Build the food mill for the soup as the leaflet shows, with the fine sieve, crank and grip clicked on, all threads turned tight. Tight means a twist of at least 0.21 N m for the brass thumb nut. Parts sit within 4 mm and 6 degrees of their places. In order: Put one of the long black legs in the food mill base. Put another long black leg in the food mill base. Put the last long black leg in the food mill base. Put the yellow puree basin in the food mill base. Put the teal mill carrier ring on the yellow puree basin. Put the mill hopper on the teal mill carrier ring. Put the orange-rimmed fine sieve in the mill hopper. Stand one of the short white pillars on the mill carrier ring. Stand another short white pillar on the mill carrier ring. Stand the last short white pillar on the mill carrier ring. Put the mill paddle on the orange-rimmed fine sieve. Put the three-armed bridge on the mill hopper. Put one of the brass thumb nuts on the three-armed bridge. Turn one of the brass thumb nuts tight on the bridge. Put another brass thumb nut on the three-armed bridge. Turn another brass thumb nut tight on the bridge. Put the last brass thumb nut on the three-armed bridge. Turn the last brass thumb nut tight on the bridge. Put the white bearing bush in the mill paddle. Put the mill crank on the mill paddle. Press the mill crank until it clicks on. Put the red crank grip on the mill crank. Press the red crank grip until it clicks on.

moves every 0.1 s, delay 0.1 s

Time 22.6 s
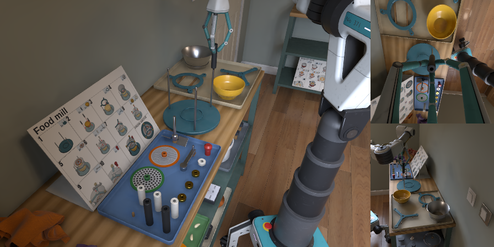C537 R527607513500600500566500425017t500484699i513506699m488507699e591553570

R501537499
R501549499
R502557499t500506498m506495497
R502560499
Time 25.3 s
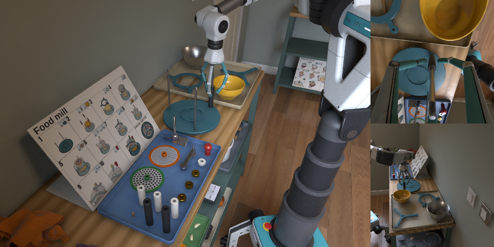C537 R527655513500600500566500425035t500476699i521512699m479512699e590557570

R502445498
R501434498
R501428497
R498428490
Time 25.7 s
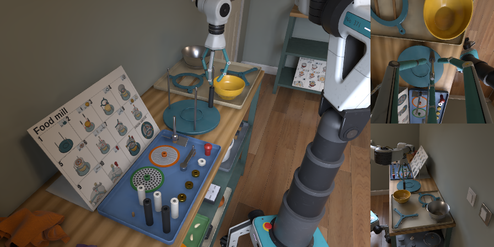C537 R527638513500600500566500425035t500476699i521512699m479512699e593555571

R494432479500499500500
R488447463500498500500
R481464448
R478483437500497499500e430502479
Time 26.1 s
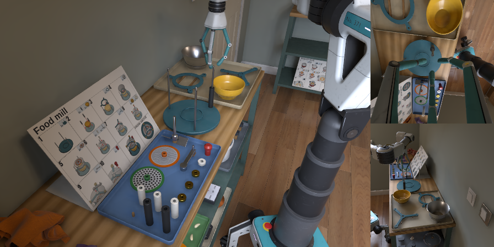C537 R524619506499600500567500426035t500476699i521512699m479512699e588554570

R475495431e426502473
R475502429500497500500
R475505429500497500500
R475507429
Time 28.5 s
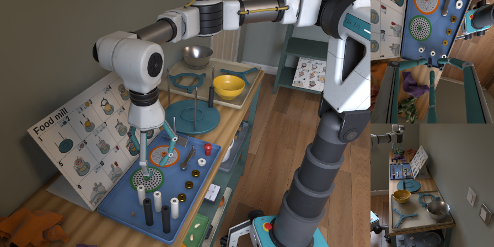C537 R475631377501600501579499439035t500476699i521512699m479512699e513560459

R492538474
R496533487499499501500
R499524495
R500515498
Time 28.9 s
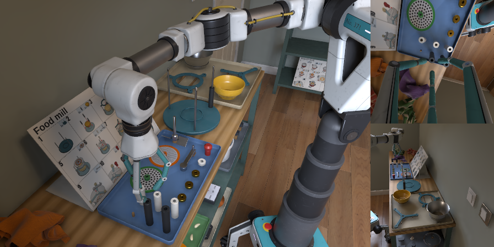C537 R472643368501600500580500440035t500476699i521512699m479512699e516565446

hold
hold
hold
hold
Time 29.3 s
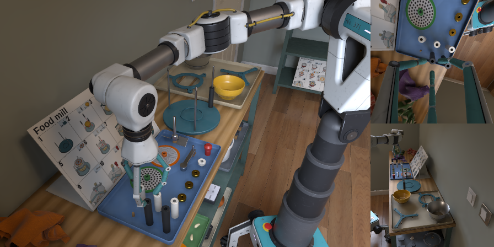C537 R472646368500600500580500440035t500476699i521512699m479512699e517567445

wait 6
R502499500
hold
hold
hold
hold
R502508499
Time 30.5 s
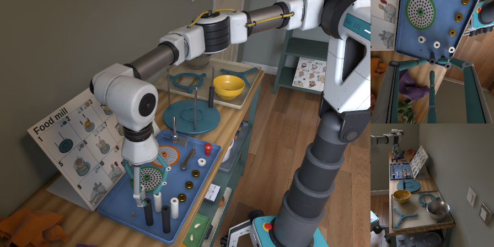C537 R472646368500600500580500440035t500476699i521512699m479512699e516567446

R502518500
R502528500
R501532500
R501528500
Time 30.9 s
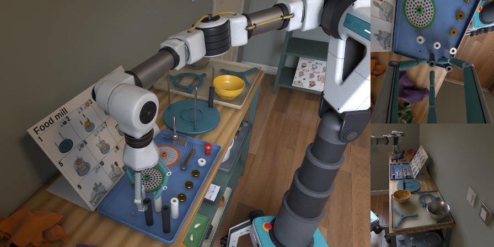C537 R472651368500600500580500440035t500476699i521512699m479512699e517569445

R501522500
R501513499
R502506499
hold
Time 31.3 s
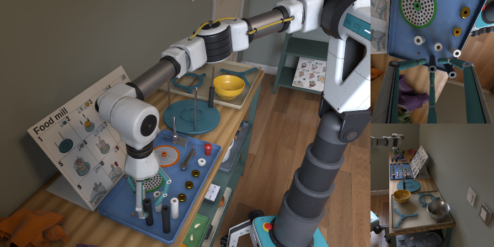C537 R472658368500600500580500440035t500476699i521512699m479512699e518573444

Rt500502500i498499500m501499500
Rt500508500i493496500m506496500
Rt500503500i499499500m501499500
Rt500505499i494497499m506497499
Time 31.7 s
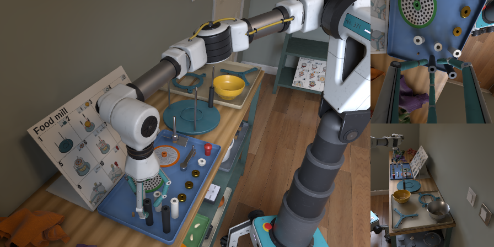C537 R472659368500600500580500440026t500481699i517510699m483510699e518574444

Rt500502500i498499500m501500500
Rt500504500i496498500m503499500
Rt500503501i497498501m502499501
Rt500503500
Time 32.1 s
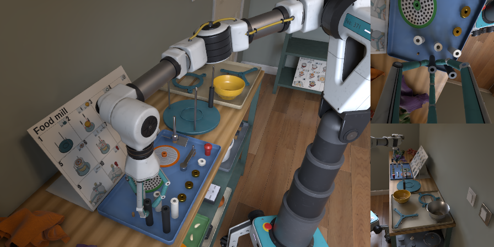C537 R472659368500600500580500440020t500484699i514508699m485509699e518574444

Rt500499500i501500500m503498500
Rt500504499i495497498m504498499
Rt500508497i490494496m508495497
Rt500506498i493497498m505497498
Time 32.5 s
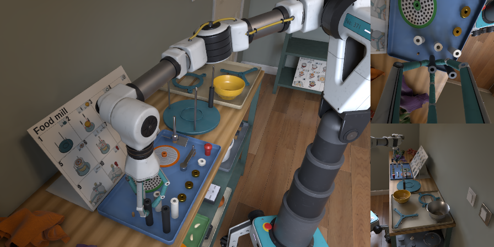C537 R472659368500600500580500440018t500485700i513507700m486508700e518573444

hold
Rt500504499i494497498
Rm506496498
hold
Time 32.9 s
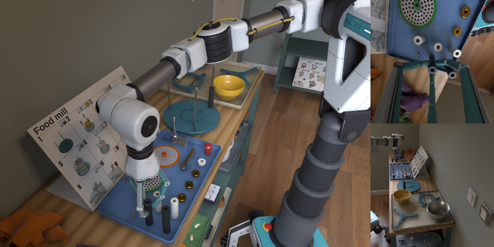C537 R472659368500600500580500440017t500486699i512508699m486508700e518573444

hold
R501489499
R501477500
R501460503
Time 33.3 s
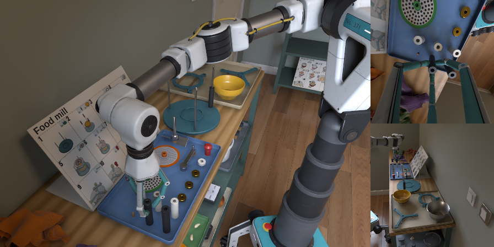C537 R472657368500600500580500440017t500486699i512508699m486508700e518573444

R502447508
R502441521
R504442534
R505452549
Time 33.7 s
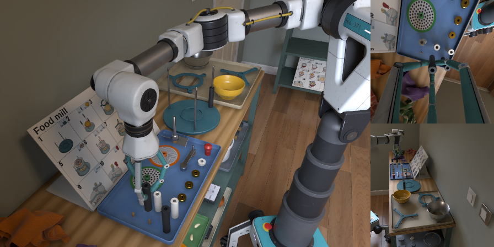C537 R472642372500600500580500440017t500486699i512508699m486508700e515566449

R505462560
R506470567i495496498m507497497
R506475569
R506477570
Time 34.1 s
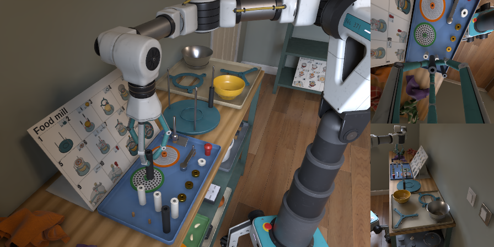C537 R473630390500600499580500440017t500486699i513507699m486508699e511560469

R506479570
R506479570
R507479570
R506479570
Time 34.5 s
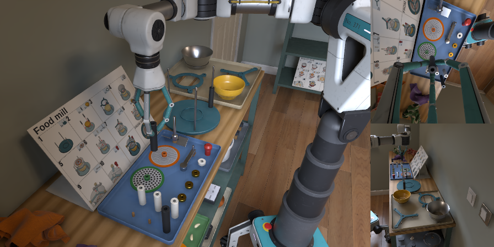C537 R474624413500600499580500440017t500486699i513507699m487508699e512558491

R506479570
R506479571
R506479571t500504499i493498498m505496498
R506478571
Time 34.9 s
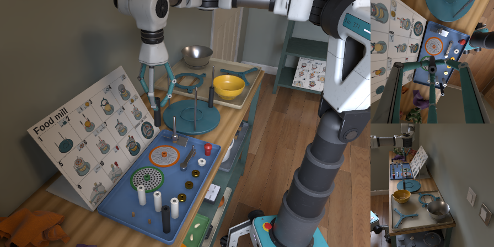C537 R476618435500600499580500440017t500486699i513507699m486508699e518555510

R506478570
R506479570
R506479570e533491547
R506479570i495496498m507497498
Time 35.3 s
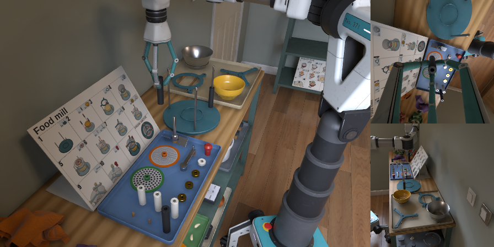C537 R477611458500600499580500440017t500486699i512508699m486508699e527553527

R506478570
R507479570
R507479570
R506479568
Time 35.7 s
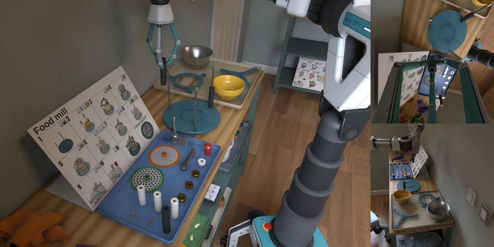C537 R478605480500600499580500440017t500486699i513507699m486508699e537551541

R506480564
R505483556
R504487546
R503495532
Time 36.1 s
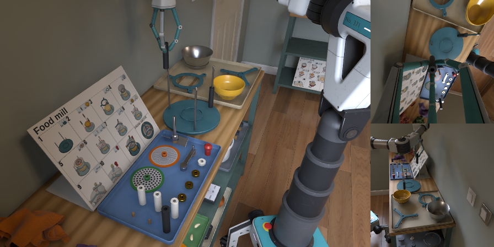C537 R480600500500600499580499440017t500486699i513507699m486508699e548550551

R503502519
R502504509
R502503503
hold
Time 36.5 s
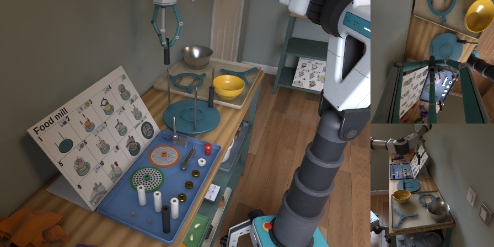C537 R480600507500600500580500440017t500486699i513507699m486508699e552550554

hold
hold
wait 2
Ri494498498m506496498
hold
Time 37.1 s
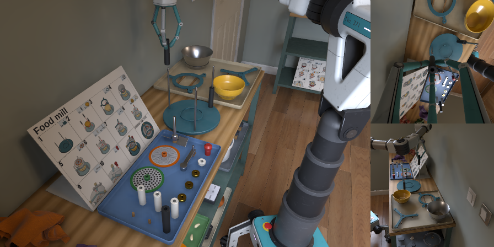C537 R480600507500600500580500440017t500486699i513507699m486508699e552550554

hold
R502505505
R503511510
R503514510
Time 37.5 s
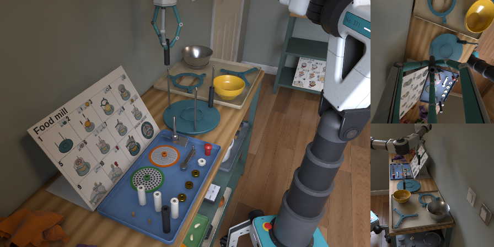C537 R480601508500600500580500440017t500486699i512508699m486508699e552550554

R503513506
R502511502
R502510499
hold
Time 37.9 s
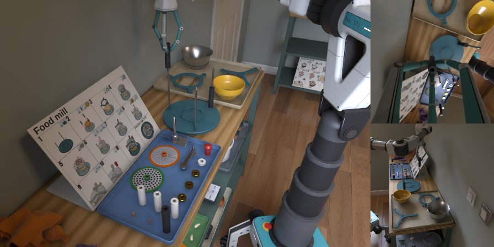C537 R481606510500600500580500440017t500486699i512508699m486508699e554552556

hold
R501500499
hold
hold
R501509498i495496498m507497498
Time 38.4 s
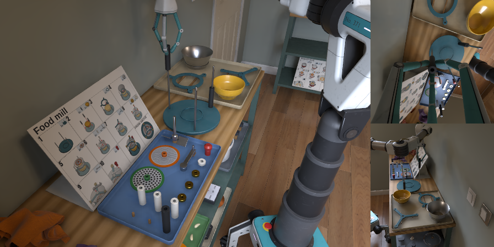C537 R481607510500600500580500440017t500486699i512508699m486508699e555552556

R502520498
R502536499
R501549499e506511504
R501557499
